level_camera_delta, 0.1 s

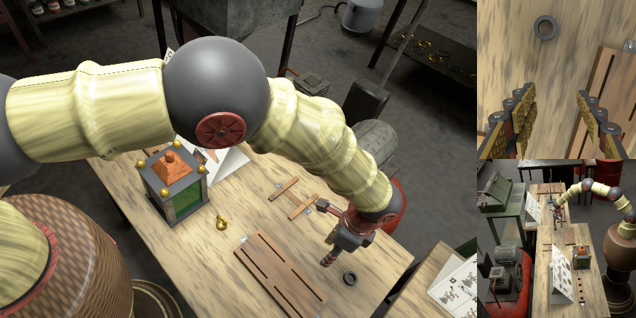R 287 753 283, -2 100 0, -55 -1 -84, 52. Camera 863, 5 79 61, 100 -6 0

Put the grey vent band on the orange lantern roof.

R548524478500488499500
